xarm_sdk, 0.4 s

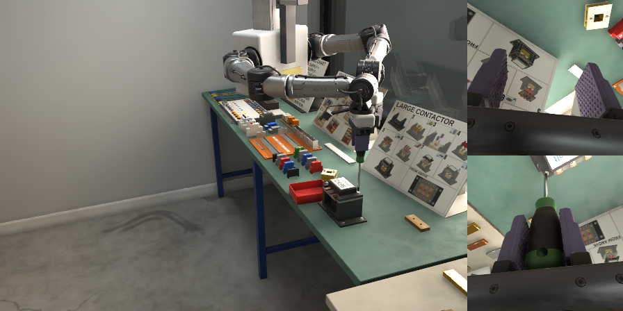R 688 -295 264, 0 -1 -100, -76 65 -1, 31. L 572 -106 259, 1 -6 -100, -99 -13 0, 75. Base. Camera 1372 -1295 763, -73 55 -40, 63 78 -7
right.set_servo_cartesian([688.5, -295.1, 263.8, -179.6, -0.1, -130.8])
right.set_gripper_position(284)
left.set_servo_cartesian([572.4, -105.5, 259.2, -179.9, -3.3, -82.6])
left.set_gripper_position(675)
base.move(0.0, 0.0, 0.0)

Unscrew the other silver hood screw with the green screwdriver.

right.set_servo_cartesian([686.4, -292.0, 262.9, -179.8, 0.2, -186.3])
right.set_gripper_position(0)
left.set_servo_cartesian([572.6, -105.9, 258.2, -179.9, -3.3, -82.7])
base.move(-0.1, 0.0, 0.0)
